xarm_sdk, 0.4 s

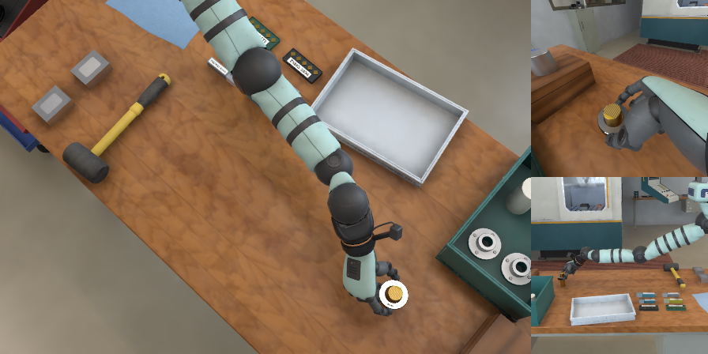R 192 798 66, -27 54 -80, 93 36 -7, 34, tips 14 13 124, 23 80 126, 5 45 63, -12 43 56, -28 40 51. Base. Camera 428 789 1310, -19 -27 -94, -68 73 -7
arm.set_servo_cartesian([191.9, 798.4, 66.0, -174.8, -36.6, 107.8])
arm.set_gripper_position(303)
arm.move_thumb(14.1, 12.9, 124.3)
arm.move_index(23.4, 79.5, 125.7)
arm.move_middle(5.0, 44.7, 62.7)
arm.move_ring(-11.8, 42.6, 55.5)
arm.move_little(-27.7, 40.0, 51.2)
base.move(0.0, 0.0, 0.0)

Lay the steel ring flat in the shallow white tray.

arm.set_servo_cartesian([191.9, 799.1, 101.9, -174.9, -36.6, 107.9])
arm.set_gripper_position(170)
arm.move_thumb(18.3, 39.4, 119.3)
arm.move_index(21.4, 51.9, 119.0)
arm.move_middle(5.0, 44.5, 62.8)
arm.move_ring(-11.6, 42.3, 56.1)
arm.move_little(-27.5, 40.1, 51.1)
base.move(-0.1, 0.0, 0.0)
